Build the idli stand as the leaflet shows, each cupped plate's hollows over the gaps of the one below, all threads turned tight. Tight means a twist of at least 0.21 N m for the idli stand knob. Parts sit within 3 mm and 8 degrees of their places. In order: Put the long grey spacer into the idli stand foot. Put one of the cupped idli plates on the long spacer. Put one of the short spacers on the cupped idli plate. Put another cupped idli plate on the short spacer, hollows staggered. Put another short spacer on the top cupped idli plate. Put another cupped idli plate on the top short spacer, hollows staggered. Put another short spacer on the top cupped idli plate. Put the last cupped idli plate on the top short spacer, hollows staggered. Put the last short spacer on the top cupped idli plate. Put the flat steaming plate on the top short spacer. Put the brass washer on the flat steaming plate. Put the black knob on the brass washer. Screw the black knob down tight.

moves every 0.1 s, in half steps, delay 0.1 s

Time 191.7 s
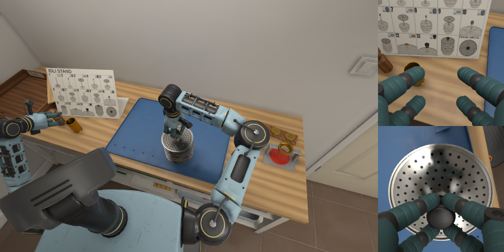C554 R476669364500600500431500428002t519491630i519509630m481510630r481491630e542625325 L337657381505565576600500494034t519525631i519475631m481474631r481526631e336679290

R502500499500644500500t500499501i500499500m500499500r500501500
R504500499500644500500
R502500499501644502500i500499500m500499500
R504500499501644502500r500501500e500486496
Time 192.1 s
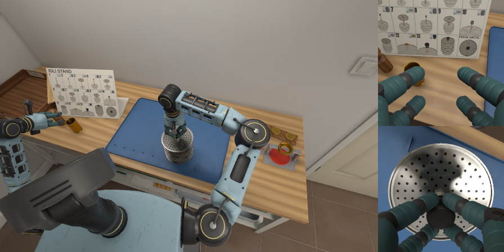C554 R476669364500600500400500502003t519490630i519510630m481510630r481490631e541622325 L337657381505564576600500494034t519525631i519475631m481474631r481526631e336679290

R504500499500644500500i500501500m500500501
R503500497500644500500t499499500r500500499
R501500497500644500500
R502500499501644502500r500499500e499484496
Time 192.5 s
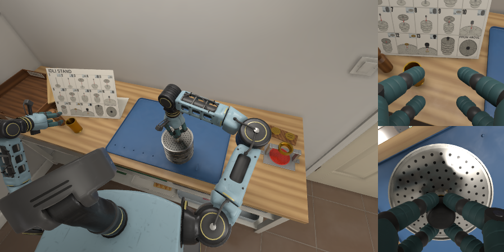C554 R476669364500600500434500575004t519490630i519510630m481511631r481490630e541620324 L337657381505564576600500494034t519525631i519475631m481474631r481526631e336679290

R504500499501644502500
R503500497500646500500m500501500
R503500497500646500500e496482495
R503500497500644500500
